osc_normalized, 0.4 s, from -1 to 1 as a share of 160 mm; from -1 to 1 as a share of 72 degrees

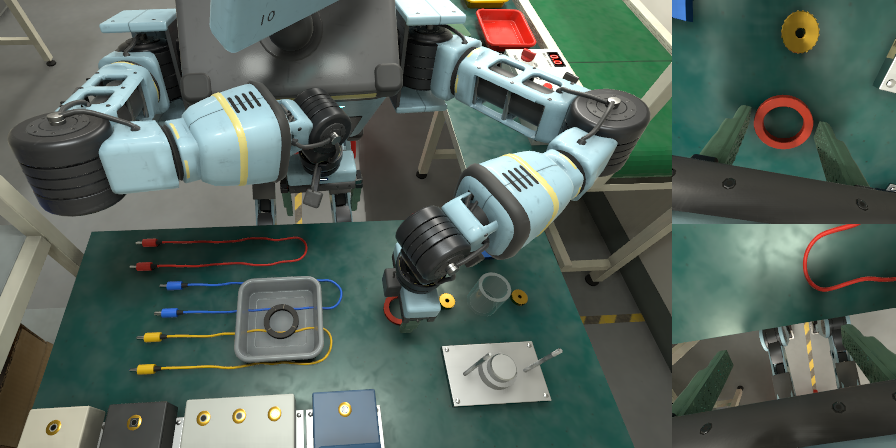R 305 33 47, 0 1 -100, 0 -100 -1, 110. L 505 152 18, 0 -1 -100, 100 -5 0, 65. Base. Camera 739 -3 644, -55 8 -83, 11 99 2

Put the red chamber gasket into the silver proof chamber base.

[0.000, 0.000, 0.000, 0.000, 0.000, 0.000, -1.00, -0.002, -0.003, -0.022, -0.001, -0.001, 0.000, -0.18, 0.000, 0.000, 0.000]
